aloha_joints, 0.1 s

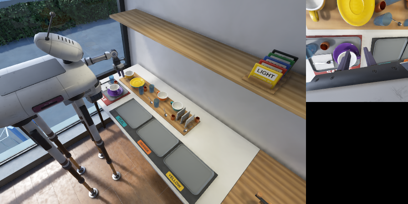R joints -94 94 80 112 70 89 147, 611 227 197, 6 -26 -96, 24 -93 26, 40. Torso joints 633. Base. Camera 17 -912 1123, 46 52 -72, 75 -66 1
[-1.646, 1.634, 1.404, 1.946, 1.221, 1.562, 2.563, 0.36, 0.633, 0.000, 0.000, 0.000]

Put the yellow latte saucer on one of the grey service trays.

[-1.593, 1.570, 1.453, 1.813, 1.248, 1.492, 2.578, 0.20, 0.632, 0.000, 0.000, 0.000]
